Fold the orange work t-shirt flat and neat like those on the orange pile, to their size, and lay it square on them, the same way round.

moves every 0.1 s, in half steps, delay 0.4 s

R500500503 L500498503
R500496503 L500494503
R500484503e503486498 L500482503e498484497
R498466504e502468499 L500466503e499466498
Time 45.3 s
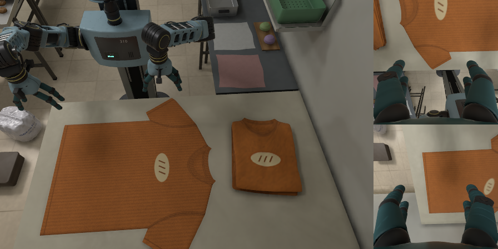C559 R375674378500600500600500502112t519434631i519566631m481566631r481434631e353655443 L480679402500600500400500498112t519566631i519434631m481434631r481566631e520660458

R498446504e506452498 L500446503e496450498
R498434504e515446497 L498434504e493442497
R500432503e519444496 L500432503e492440496
R500434503e516442498 L498434501e495440496
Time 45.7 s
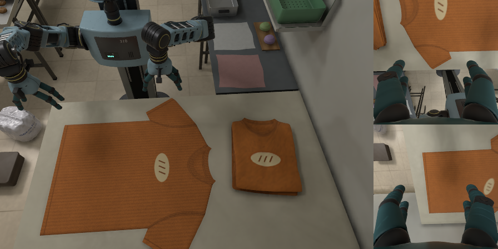C559 R375673378500600500600500502112t519434631i519566631m481566631r481434631e353655442 L480678402500600500400500498112t519566631i519434631m481434631r481566631e520659458

R500438503e509442499 L498438501e496440498
R498440504e503444498 L498440501e498442497
R498442504e502444496 L498440504e499442498
R498446504e497446495 L498444504e500444497
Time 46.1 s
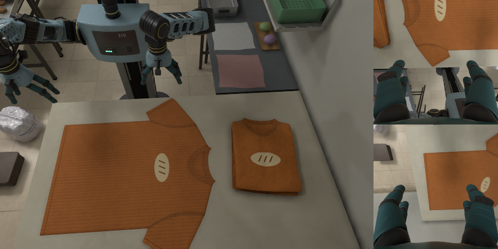C559 R375663378500600500600500502112t519434631i519566631m481566631r481434631e355647442 L480668403500600500400500498112t519566631i519434631m481434631r481566631e519651458

R500456503e486446498 L500454503e504446499
R500472503e486462498
Re492480499
L500494503
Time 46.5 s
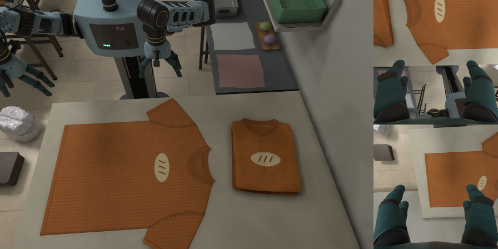C559 R375654378500600500600500502112t519434631i519566631m481566631r481434631e355637442 L480659402500600500400500498112t519566631i519434631m481434631r481566631e519642458

hold
hold
B503502501
B512507502
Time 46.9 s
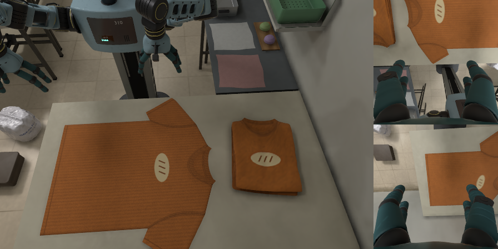C559 R375650378500600500600500502112t519434631i519566631m481566631r481434631e353630442 L480655402500600500400500498112t519566631i519434631m481434631r481566631e520635458

B524515504
B536522507
B542527508
L508504494 B543527508
B537524507
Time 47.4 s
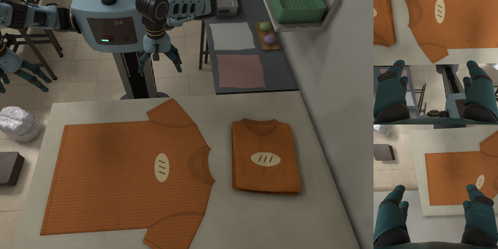C559 R376649377500600500600500503112t519434631i519566631m481566631r481434631e354630441 L481654402500600500400500497112t519566631i519434631m481434631r481566631e521635456

B527517505
B513508503
R489496515
hold
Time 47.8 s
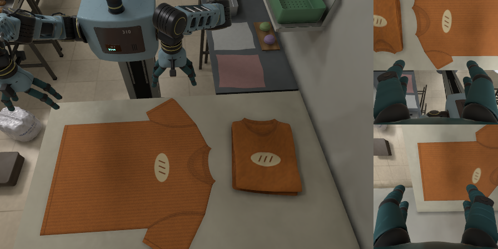C559 R390650359500600501600500505112t519434631i519566631m481566631r481434631e367630423 L495655385500600501400500495112t519566631i519434631m481434631r481566631e532635443

hold
hold
hold
hold
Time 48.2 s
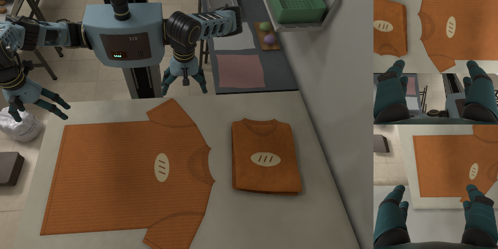C559 R397649352500600500600500506112t519434631i519566631m481566631r481434631e371630417 L501655380500600500400500494112t519566631i519434631m481434631r481566631e538634437

hold
hold
hold
hold
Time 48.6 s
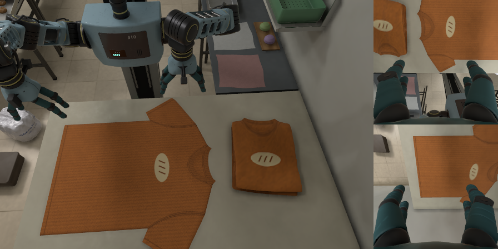C559 R396650353500600500600500506112t519434631i519566631m481566631r481434631e372630416 L500655380500600500400500494112t519566631i519434631m481434631r481566631e538635437

hold
R495508506500494500500t500511500i500490500m500490500r500510500 L506504501500506500500
R489516513500486500500t500512500i500488500m500488500r500512500 L511508502500512500500e505500504
R483526517500478500500t500511500i500489500m500489500r500511500 L516514501500520500500e507498510
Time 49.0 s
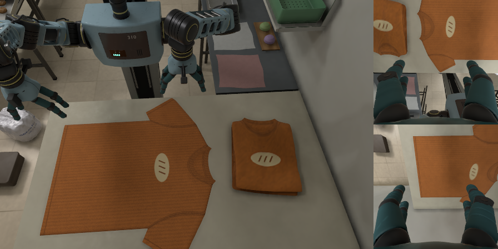C559 R396649353500600500600500506112t519434631i519566631m481566631r481434631e371630416 L500654381500600500400500494112t519566631i519434631m481434631r481566631e538635437

R480534520500474500500t500511499i500490499m500490499r500510499 L519518499500524500500e508496514
R476538522500470500500t500511500i500489500m500489500r500511500 L520520498500528500500e509496516
R475540523499466498500t500511500i500489500m500489500r500511500 L525522497500530500500e509496516
R473544524499464498500t500505500i500489500m500489500r500511500 L528524497500532500500e512498516
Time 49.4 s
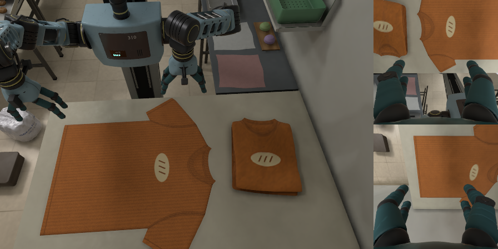C559 R396650353500600500600500508099t519443632i519558632m481558632r481442632e370630417 L501655380500600500400500497112t519566631i519434631m481434631r481566631e538635437

R473548524500462500500t500504500i500496500m500496500r500504500 L530526498500532500500e514504512
R471550525502460499500t500504500i500496500m500496500r500504500 L530528498499534498500
R470552526502458499500t500505500i500494500m500494500r500506500 L532530497499536498500
R468554528502456499500t500514498i500478497m500478497r500522497 L534532496500538500500
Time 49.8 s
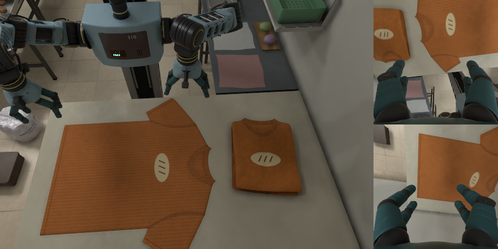C559 R392656356500600500597500523073t519456631i519546631m481546631r481454631e360630419 L504658380500600501401500511112t519566631i519434631m481434631r481566631e540634440

R468556528500456500500t500505499i500493499m500493499r500507499 L535532494500540500500
R466558529500454500500t500496500i500504500m500504500r500495500 L535532494498542501500
R466558529500454500500 L535532494498542501500
R466558529500452500500 L538532495500542500500
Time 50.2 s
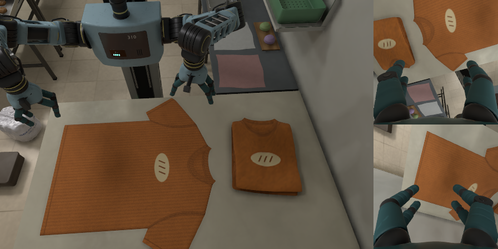C559 R388664359500600500590500543061t519462631i519539631m481539631r481461631e350633422 L509663379500600500404500529112t519566631i519434631m481434631r481566631e542635442

R468560530501452502500r500497500 L538534495499542498500
R466560529501452502500i500502500m500502500 L538534495499542498500
R465560530503454500500 L537534496499542498500
R465558530502454499500 L537532496500542500500
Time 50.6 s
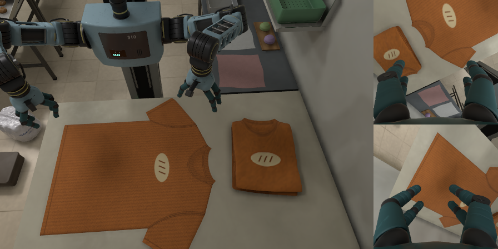C559 R383673363500600499577500564055t519463631i519534631m481535631r481465631e340638424 L515668378500600500413500549112t519566631i519434631m481434631r481566631e546639443

R466558529502454499500 L537532496500540500500
R469558529500454500500 L535532494500540500500e509512506
R468556528500456500500 L535532494500538500500e509514506
R470552526500458500500 L534530496499538498500
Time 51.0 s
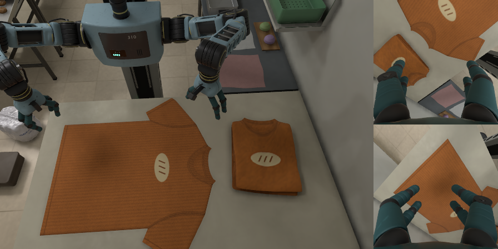C559 R378683367500600500558500582060t519462631i519538631m481538631r481462631e333643428 L521673376500600500426500568112t519566631i519434631m481434631r481566631e549643443

R470550526500460500500 L532528497499536498500
R473548524500462500500e476524522 L529526496499536498500
R475546523500464500500 L529526496500532500500
R476542522500466500500 L528524497500530500500
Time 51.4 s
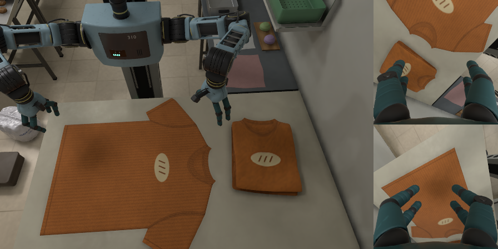C559 R373692372500600500536500593060t519462631i519538631m481538631r481462631e326649432 L526679375500600500443500582112t519566631i519434631m481434631r481566631e551646444

R478540521500468500500 L526522499500528500500
R480536520500472500500 L523520498500526500500
R482530516500476500500 L519516499500522500500
R488520511500482500500 L512512499
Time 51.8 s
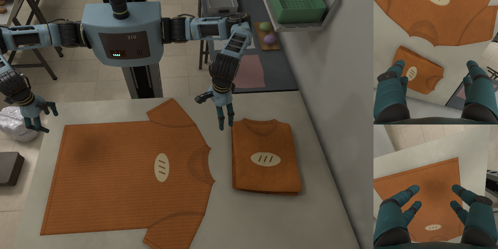C559 R368700375500600500515500599060t519462631i519538631m481538631r481462631e322654436 L531683374500600500460500592112t519566631i519434631m481434631r481566631e553649445

L506506501499508498500
R498504504
hold
hold
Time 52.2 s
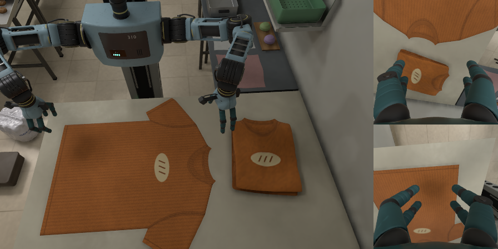C559 R365706378500600500499500600060t519462631i519538631m481538631r481462631e319658439 L535686374500600500474500597112t519566631i519434631m481434631r481566631e554651445

hold
hold
L500498503
R498498504
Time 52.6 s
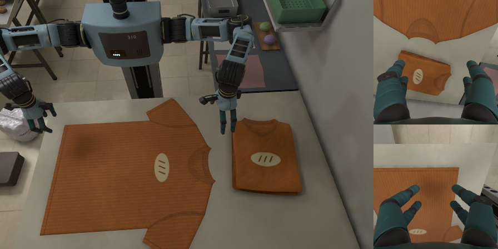C559 R364707379500600500494500600060t519462631i519538631m481538631r481462631e318659440 L536687373501600500477500597112t519566631i519434631m481434631r481566631e554651446

L501496504
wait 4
R501506502t500505500i500495500m500495500r500505500 L492510506t500488500i500512500m500512500r500488500
R501514502 L485520510500502500500
R500522503t500505500i500495500m500495500r500505500 L479530515500504500500t500489500i500511500m500511500r500489500
R500526503t500503500i500495500m500495500r500505500 L476536517t500489499i500511499m500511499r500489499
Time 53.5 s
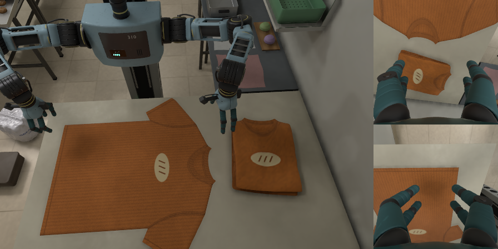C559 R364707379500600500494500600060t519462631i519538631m481538631r481462631e318659440 L536687374501600500477500597112t519566631i519434631m481434631r481566631e554651446

R500530503t500513498i500480496m500480496r500520496 L471542518501506502500t500489500i500511500m500511500r500489500
R500534503t500506499i500491498m500491498r500509498 L470546519500506503500t500489500i500511500m500511500r500489500
R500536503t500498500i500503500m500503500r500497500 L468552520500506503500t500488500i500512500m500512500r500488500
R501538502t500494501r500491502 L468554520498506501500t500488500i500511500m500511500r500489500
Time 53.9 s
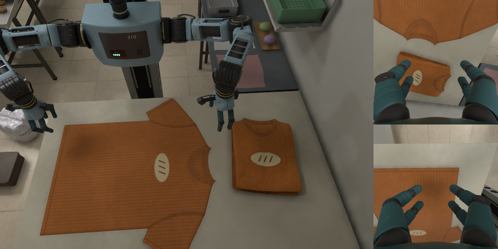C559 R364709379500600500494500600050t519467631i519533631m481533631r481467631e318659440 L534690375501600500478500598091t519553631i519446631m481446631r481554631e555652446

R501540502 L469560522500506500500t500495500i500511500m500511500r500489500
R501542502 L469562522500508500500t500495500i500505500m500505500r500495500
R500544503500500500500 L468566520501508502500i500505500m500505500r500495500e505514504
R500544503 L468566520501508502500t500492499i500510498m500510498r500490498e504512502
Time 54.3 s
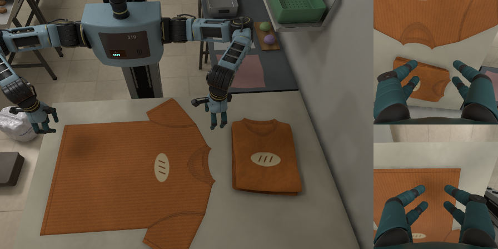C559 R364715379500600500494500600038t519471630i519526630m481526630r481474630e317661440 L529698377500600500481500598062t519538631i519460631m481460631r481540631e556655448

R500546503 L470568519500508500500t500499500i500502500m500502500r500498500e503512500
R500546503 L470568519500508500500e503516498
R501546502 L472570520500508500500e502516496
R501544502 L474570519501508502500e502516496
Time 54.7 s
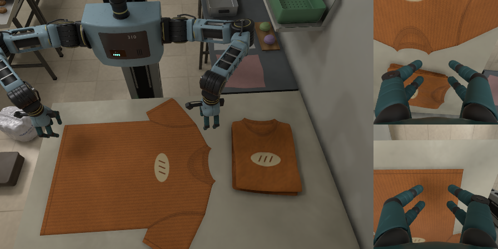C559 R364722379500600500494500600045t519469631i519530631m481530631r481470631e317663439 L524708380500600500485500599047t519531631i519468631m481468631r481532631e558658449

R501544502 L477570516500508503500e500516493
R501544502 L478568513498508501500e500514493
R500544503 L480568514
R500542503 L482566513498504501500
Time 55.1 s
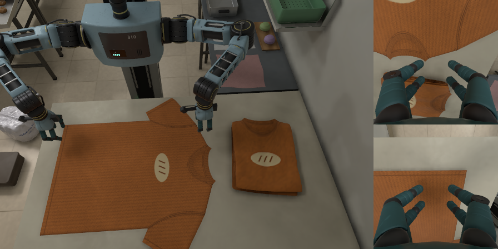C559 R364729379500600500494500600045t519469631i519531631m481531631r481469631e317664439 L520719383501600500490500599045t519531631i519470631m481470631r481530631e558660449

R500540503 L484564512
R501536502 L487560509500502500500
R501534502 L489556508
R501530502 L490552507
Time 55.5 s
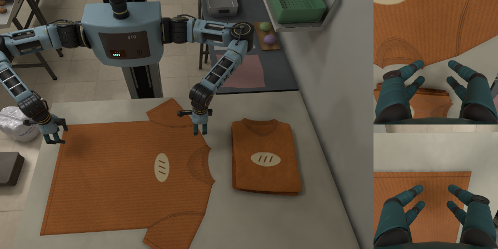C559 R364736379500600500494500600045t519469631i519531631m481531631r481469631e318666438 L516730385500600500493500600045t519531631i519469631m481469631r481531631e558662448

R500528503 L492546506
R500524503 L493540507
L495528506
R500508503
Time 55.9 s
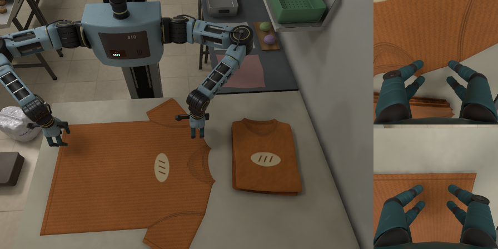C559 R365742379500600500494500600045t519469631i519531631m481531631r481469631e318667437 L514739386501600500494500600045t519531631i519469631m481469631r481531631e558665446

hold
hold
hold
R500504500 L501504502
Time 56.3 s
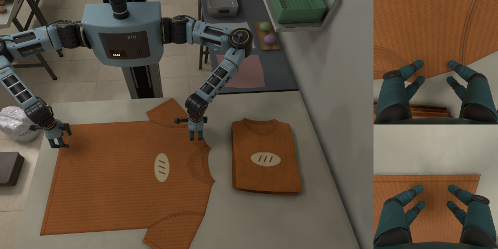C559 R364746379500600500494500600045t519469631i519531631m481531631r481469631e318668436 L513745387501600500494500600045t519531631i519469631m481469631r481531631e557667445

R500510500 L500508500
R500514500 L500514500
R500518503 L500518500
R500520503 L501522502
R500524503 L501524502e499516496
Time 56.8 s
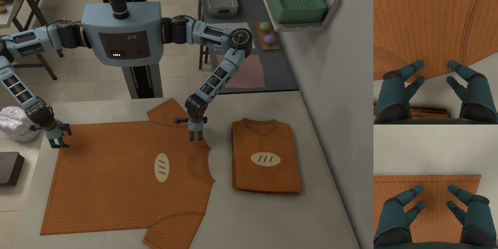C559 R364746379500600500494500600045t519469631i519531631m481531631r481469631e318668436 L513746387500600500494500600045t519531631i519469631m481469631r481531631e557667444

R501524502 L500524503
R501522502 L500522503
R501520502 L500520503
R500516503 L501516502
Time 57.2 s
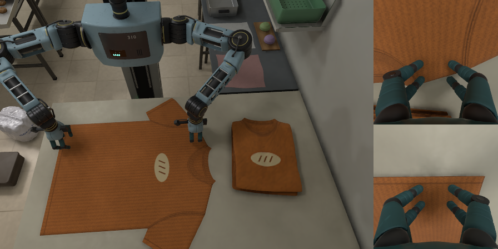C559 R364749379500600500494500600045t519469631i519531631m481531631r481469631e319669435 L513749387500600500494500600045t519531631i519469631m481469631r481531631e557668444

R500512503 L501512502
hold
hold
Ri500501501m500501501
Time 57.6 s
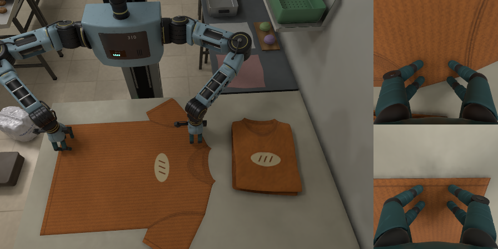C559 R365753379500600500494500600045t519469631i519531631m481531631r481469631e319670434 L513753387500600500494500600045t519531631i519469631m481469631r481531631e557670443

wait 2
Rt500505500i500495500m500495500r500505500 Lt500495500i500505500m500505500r500495500
hold
Rm500495500r500505500 Lt500495500i500505500m500505500r500495500
Rt500505500i500495500m500495500r500505500 Lt500495500i500505500m500505500r500494500
